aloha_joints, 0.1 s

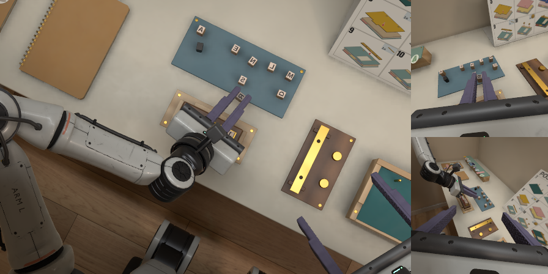R joints 62 49 -25 136 -90 82 20, 391 -78 252, 42 69 -59, 85 -52 -1, 128. L joints 117 46 -127 138 -145 64 101, 493 148 78, 75 -13 -64, -17 -98 0, 14. Torso joints 235. Base. Camera 306 126 1303, 8 4 -100, 46 -89 0
[2.042, 0.797, -2.219, 2.402, -2.536, 1.113, 1.770, 0.11, 1.085, 0.854, -0.428, 2.376, -1.572, 1.438, 0.342, 1.00, 0.235, 0.000, 0.000, 0.000]

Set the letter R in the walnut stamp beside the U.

[1.987, 0.984, -2.176, 2.413, -2.544, 0.951, 1.496, 0.09, 1.083, 0.854, -0.429, 2.378, -1.575, 1.438, 0.343, 1.00, 0.235, 0.000, 0.000, 0.000]
